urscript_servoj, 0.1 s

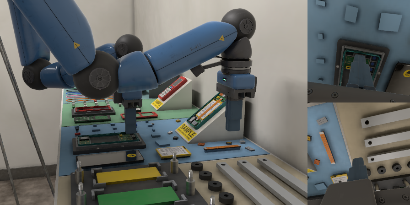R joints -2 25 89 0 -114 2, 570 -200 89, 0 0 -100, 0 -100 0, 0. L joints -36 0 112 0 -112 -143, 364 12 32, 0 0 -100, 3 -100 0, 0. Torso joints 699. Base. Camera 224 -891 314, 22 95 -22, 97 -23 0
servoj([-0.0336, 0.4284, 1.5564, -0.0009, -1.9862, 0.0333]) # right
rq_move(255) # right
servoj([-0.6231, 0.0087, 1.9463, 0.0000, -1.9512, -2.4918]) # left
rq_move(255) # left
set_torso([0.699])
set_base([0.000, 0.000, 0.0000])

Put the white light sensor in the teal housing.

servoj([-0.0332, 0.4300, 1.5503, -0.0007, -1.9828, 0.0329]) # right
servoj([-0.5854, 0.0434, 1.9240, 0.0003, -1.9657, -2.4488]) # left
rq_move(198) # left
set_base([0.000, 0.000, 0.0001])
